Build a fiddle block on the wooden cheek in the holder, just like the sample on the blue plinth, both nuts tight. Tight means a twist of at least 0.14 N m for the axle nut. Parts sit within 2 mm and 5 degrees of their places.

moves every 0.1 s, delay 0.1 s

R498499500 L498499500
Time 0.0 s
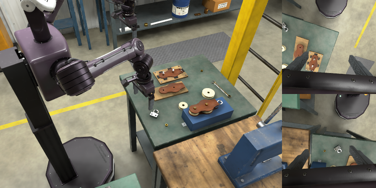C547 R503704432500600500445500584110e450619379 L484684537500600500445500584110e408613550

R498496500 L498497500
R499490500e502490502 L498490501e502492498
R499482500e503482502 L498482501e502483499
R498476500e502478502 L498476500e502479498
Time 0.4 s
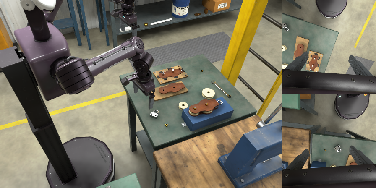C547 R503701432500600500445500584110e449618380 L484680537500600500445500584110e408611549

R497475501e501478502 L497475500e502480496
R498477501e502479502 L498477500e502481497
R498480500e503480501 L498481500e503481498
R499484500e505481500 L498486500e503483501
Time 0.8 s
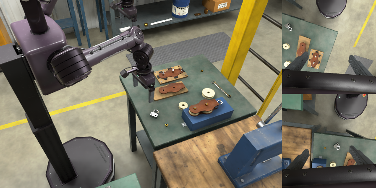C547 R503691432500600500445500584110e449608380 L484670537500600500445500584110e408602549

Re505488501 L498493501e503490502
hold
hold
hold
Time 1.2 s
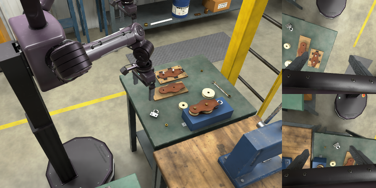C547 R503688432499600500445500584110e450603379 L484668537500600500445500584110e408596550

hold
hold
L498499500 B501500496
B502501489
B504502481
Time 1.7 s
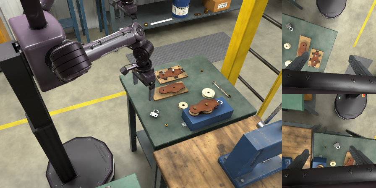C547 R503688431500600500446500584110e449603379 L484667537500600500446500584110e408596550

B506502474
B508502466
B509503458
R498499500 B510503451
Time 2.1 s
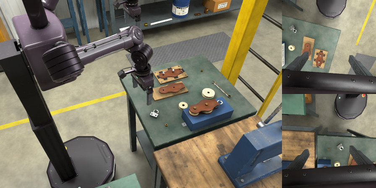C547 R501688424500600500452500588110e444603376 L491667530500600500452500588110e416597549

B512503445
B514504439
B515505434
B515504430
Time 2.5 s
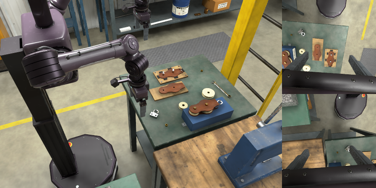C547 R495688408500600500468500595110e431603371 L504667515500600500468500595110e433596546

B516504426
B517505423
B517505421
B518505420
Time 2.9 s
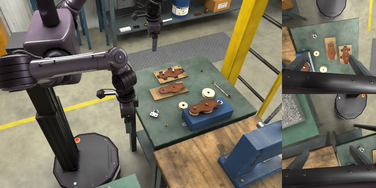C547 R484688389500600500490500600110e413603367 L516667491500600500490500599110e454596537

B518505419
B518505419
B517504420
B517504422
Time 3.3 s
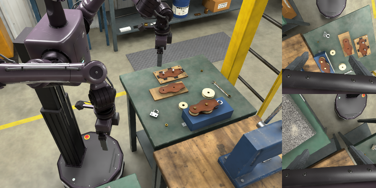C547 R467688372500600500515500599110e392603368 L523667462500600500515500599110e475596523

B517505425
B516505428
B514504433
B513504438
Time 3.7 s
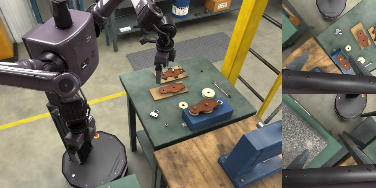C547 R447688359500600500538500593110e374603373 L523667434500600500538500593110e490596504

B513504443
B511503449
B509503456
B508503463
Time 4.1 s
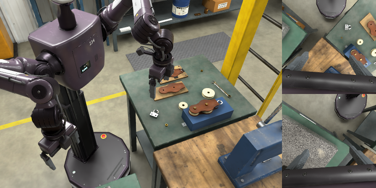C547 R431688354500600500554500584110e361603380 L519667414500600500554500584110e499596489

B507502470
B505501478
B503501487
B501501495
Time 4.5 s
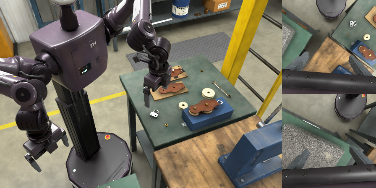C547 R421688352500600500562500579110e355603385 L515667403500600500561500579110e502596479

hold
hold
L500509509500504500460
L501520515500510500460e513502512
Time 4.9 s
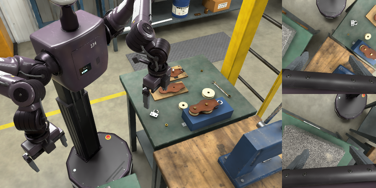C547 R421688352500600500562500578110e354603386 L515667402500600500562500578110e503596479

L502531522500514500460e520504518
L503537528500517500460e524508521
L503542532499520500468e525511522
L503544533499521500500e523512520
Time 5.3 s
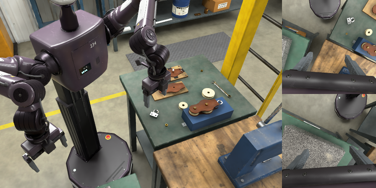C547 R421688352500600501562500578110e354603385 L515680411500600501577499564080e511598487

L502545533500521500500e520512517
L502545532500521500500e517513514
L502545532500521500500e516514513
L503545533500521500500e519519513
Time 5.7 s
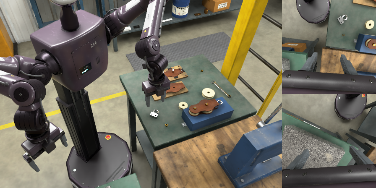C547 R421688352500600500562500578110e354603385 L516701425500600500593500536062e520604496

L503545533500521500500e524528514
L503545533500521500500e525534514
L503545533500521500500e525539517
L503545533500521500500e521538517
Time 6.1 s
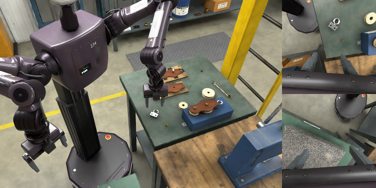C547 R421688352500600500562500578110e354603385 L517721439500600500600500504062e530615503

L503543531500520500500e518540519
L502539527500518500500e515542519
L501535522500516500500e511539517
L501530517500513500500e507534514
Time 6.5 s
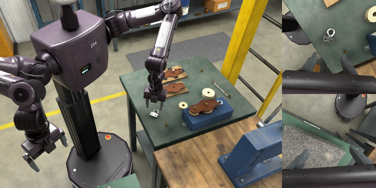C547 R421688352500600500562500578110e354603385 L518740452500600500596500474062e538633512

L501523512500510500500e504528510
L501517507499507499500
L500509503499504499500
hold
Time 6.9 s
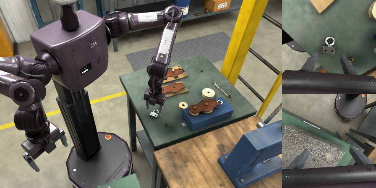C547 R421688352500600500562500578110e354603385 L519752457500600500591500458062e540645517

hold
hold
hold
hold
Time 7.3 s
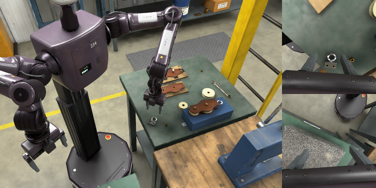C547 R421688352500600500562500578110e354603385 L519752457500600500590500457062e540645517

hold
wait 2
L496500491500501500500
L493502480500502500500
L491506473500503500500
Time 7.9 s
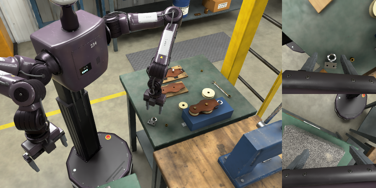C547 R421688352500600500562500578110e354603385 L518752455500600500590500457062e540645515

L491511470500503500500
L493518479500502500500
L496523491e498512483
L499520499499501500500e498508489
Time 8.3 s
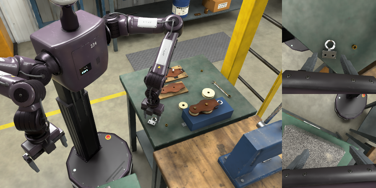C547 R421688351500600500562500578110e354603385 L515758443500600500588500453062e540649501

L500514502e500507495
L500507502
hold
hold
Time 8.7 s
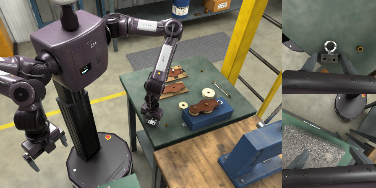C547 R421688352500600500562500578110e354603386 L515764443500600500588500452062e539652499

hold
L500500501500500500460
L500500502500500500460
L500499502500500500460
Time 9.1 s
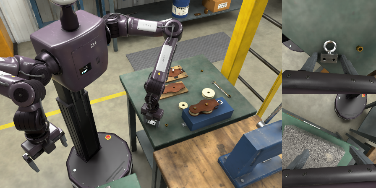C547 R421688352500600500562500578110e354603385 L515765443500600500588500452062e539652499

hold
L499499501500500500460
L499500501500500500460
L500500501500500500490
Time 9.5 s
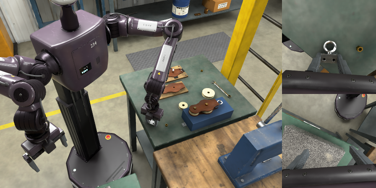C547 R421688352500600500562500578110e354603385 L515764443500600500588500452042e539652499

L500500501500500500490
L500498501500500500490
L500486501
L501473504500501500500
L506464514500505500500
L513462528500508500500
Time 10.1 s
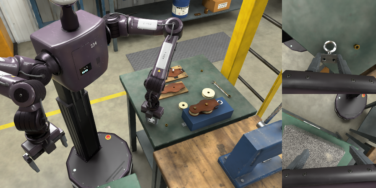C547 R421688352500600501562500578110e354603385 L515759443500600500588500452042e540649501

L521473541500509500500
L526487551500509500500
L528496555500510500500e492505564
L528499555500510500500e486513565
